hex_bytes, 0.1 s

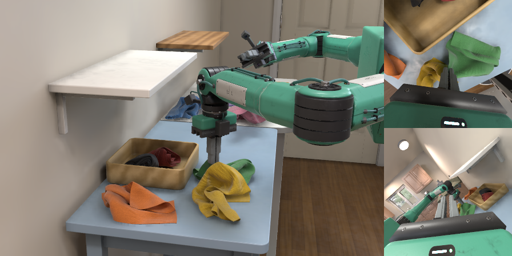R 181 234 1508, -44 -13 -89, -79 52 32, 8. L 61 447 1125, 0 100 0, 83 0 55, 2. Base. Camera 1328, 0 31 95, 100 -1 0

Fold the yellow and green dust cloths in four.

800800800800800800EB07D47B888F800800800FFF800800800
